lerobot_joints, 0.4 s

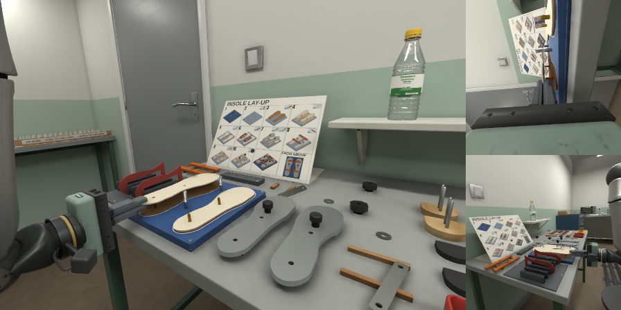R joints -64 69 9 108 -116 96 84, 392 415 28, 100 5 0, 0 1 -100, 1. Torso joints 509. Base. Camera 171 -1 222, 78 58 -22, 59 -81 -3
{"j1.pos": -63.9, "j2.pos": 69.3, "j3.pos": 9.1, "j4.pos": 108.2, "j5.pos": -116.1, "j6.pos": 96.2, "j7.pos": 84.3, "grip.pos": 1, "t1.pos": 509.3, "forward.pos": 0.0, "left.pos": 0.0, "turn_left.pos": 0.0}

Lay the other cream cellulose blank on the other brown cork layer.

{"j1.pos": -63.8, "j2.pos": 69.8, "j3.pos": 9.2, "j4.pos": 107.7, "j5.pos": -115.8, "j6.pos": 95.7, "j7.pos": 83.6, "grip.pos": 0, "t1.pos": 509.3, "forward.pos": 0.0, "left.pos": 0.1, "turn_left.pos": 0.0}
